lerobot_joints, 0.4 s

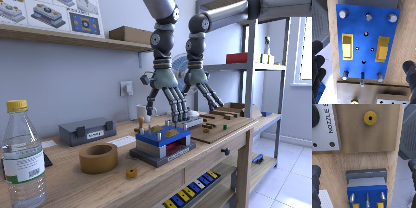R joints 108 28 -115 105 -70 11 -15, 511 -136 897, -1 0 -100, -100 0 1, 126, tips 0 -76 145, 23 102 130, 0 74 146, -23 101 131. L joints 108 16 -116 100 -66 14 -8, 510 57 893, 0 -1 -100, 100 -1 0, 118, tips 0 69 145, 23 -67 147, 0 -67 147, -23 -67 147. Torso joints 695. Base. Camera 116 492 1017, 69 -70 -15, -71 -70 -2
{"right_j1.pos": 108.2, "right_j2.pos": 27.9, "right_j3.pos": -115.4, "right_j4.pos": 104.9, "right_j5.pos": -70.1, "right_j6.pos": 11.3, "right_j7.pos": -14.5, "right_grip.pos": 100, "right_thumb_x.pos": 0.0, "right_thumb_y.pos": -75.6, "right_thumb_z.pos": 144.8, "right_index_x.pos": 23.0, "right_index_y.pos": 102.1, "right_index_z.pos": 129.6, "right_middle_x.pos": 0.0, "right_middle_y.pos": 74.0, "right_middle_z.pos": 146.5, "right_ring_x.pos": -23.0, "right_ring_y.pos": 100.8, "right_ring_z.pos": 130.9, "left_j1.pos": 108.3, "left_j2.pos": 16.4, "left_j3.pos": -115.9, "left_j4.pos": 100.3, "left_j5.pos": -66.1, "left_j6.pos": 13.6, "left_j7.pos": -7.7, "left_grip.pos": 94, "left_thumb_x.pos": 0.0, "left_thumb_y.pos": 69.1, "left_thumb_z.pos": 145.4, "left_index_x.pos": 23.0, "left_index_y.pos": -66.6, "left_index_z.pos": 146.8, "left_middle_x.pos": 0.0, "left_middle_y.pos": -66.9, "left_middle_z.pos": 147.0, "left_ring_x.pos": -23.0, "left_ring_y.pos": -67.3, "left_ring_z.pos": 146.8, "t1.pos": 695.0, "forward.pos": 0.0, "left.pos": 0.0, "turn_left.pos": 0.0}

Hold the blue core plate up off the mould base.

{"right_j1.pos": 108.2, "right_j2.pos": 27.9, "right_j3.pos": -115.4, "right_j4.pos": 104.9, "right_j5.pos": -70.1, "right_j6.pos": 11.3, "right_j7.pos": -14.6, "right_grip.pos": 89, "right_thumb_x.pos": 0.0, "right_thumb_y.pos": -64.0, "right_thumb_z.pos": 145.0, "right_index_x.pos": 23.0, "right_index_y.pos": 102.7, "right_index_z.pos": 129.4, "right_middle_x.pos": 0.0, "right_middle_y.pos": 63.3, "right_middle_z.pos": 146.7, "right_ring_x.pos": -23.0, "right_ring_y.pos": 102.7, "right_ring_z.pos": 129.3, "left_j1.pos": 104.6, "left_j2.pos": 15.1, "left_j3.pos": -117.5, "left_j4.pos": 97.7, "left_j5.pos": -64.5, "left_j6.pos": 11.8, "left_j7.pos": -9.0, "left_grip.pos": 94, "left_thumb_x.pos": 0.0, "left_thumb_y.pos": 69.0, "left_thumb_z.pos": 145.5, "left_index_x.pos": 23.0, "left_index_y.pos": -65.8, "left_index_z.pos": 146.8, "left_middle_x.pos": 0.0, "left_middle_y.pos": -67.3, "left_middle_z.pos": 147.0, "left_ring_x.pos": -23.0, "left_ring_y.pos": -67.2, "left_ring_z.pos": 146.9, "t1.pos": 694.9, "forward.pos": 0.1, "left.pos": -0.1, "turn_left.pos": 0.0}
